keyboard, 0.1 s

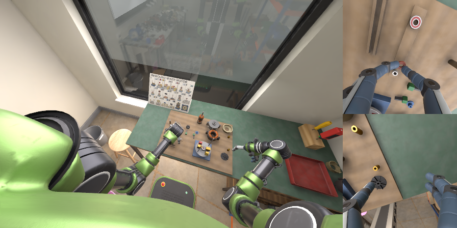R 492 802 218, 3 100 -1, 84 -3 -53, 108, tips 0 -63 145, 12 62 146, -12 62 146. L 50 861 380, 9 100 -4, 3 4 100, 28, tips 0 12 147, 12 -10 146, -12 -57 147. Base. Camera 912, 0 82 57, 100 0 0

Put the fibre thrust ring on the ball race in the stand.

L> d17 r15 w3 x15
